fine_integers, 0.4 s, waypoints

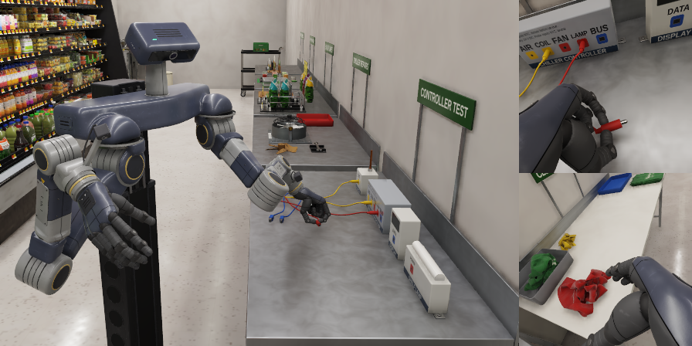R 383 -446 317, 58 52 -63, 59 -80 -11, 96, tips 15 -12 123, 21 106 124, 4 106 125, -13 107 122, -28 104 102. L 362 403 21, 26 -24 -94, -67 -75 0, 0, tips 18 -36 106, 20 -57 108, 7 -44 64, -10 -42 56, -22 -41 52. Base. Camera 982 -1080 706, -47 83 -30, 87 50 1
38295,-44591,31677,-24399,-7399,-11082,9600,1493,-1204,12306,2112,10564,12424,394,10632,12533,-1255,10667,12163,-2815,10435,10224,36222,40327,2056,27725,-10565,5056,0,1761,-3553,10565,1985,-5655,10767,681,-4447,6350,-1026,-4196,5643,-2157,-4097,5165,0,0,0

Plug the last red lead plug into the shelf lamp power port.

38279,-44618,31670,-24400,-7411,-11098,9600,1492,-1200,12307,2112,10562,12425,393,10631,12533,-1256,10666,12164,-2816,10434,10224,40734,35593,6351,27738,-6610,3893,0,2065,-5150,9700,2232,-4147,9908,683,-4452,6338,-1013,-4268,5593,-2151,-4192,5092,4,2,-1
